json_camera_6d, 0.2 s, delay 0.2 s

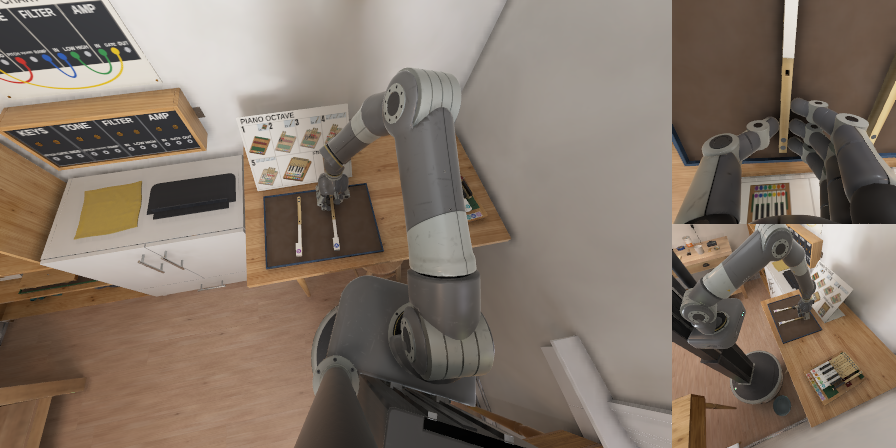R -16 -97 1035, -5 44 90, -99 7 -9, 13, tips 0 -19 176, 30 17 178, 0 17 178, -30 17 178. Base. Camera 918, 0 -44 -90
{"arm": {"position": [-0.016, -0.097, 1.035], "rotation": [0.104, 0.894, -0.435, -0.993, 0.071, -0.092], "gripper": 0.013, "thumb": [0.000, -0.019, 0.176], "index": [0.030, 0.017, 0.178], "middle": [0.000, 0.017, 0.178], "ring": [-0.030, 0.017, 0.178]}, "base": [0.000, 0.000, 0.000]}

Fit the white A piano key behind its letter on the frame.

{"arm": {"position": [-0.017, -0.097, 1.035], "rotation": [0.104, 0.894, -0.435, -0.993, 0.071, -0.092], "gripper": 0.000, "thumb": [0.000, -0.012, 0.174], "index": [0.030, 0.011, 0.177], "middle": [0.000, 0.012, 0.177], "ring": [-0.030, 0.013, 0.177]}, "base": [0.000, 0.000, 0.000]}
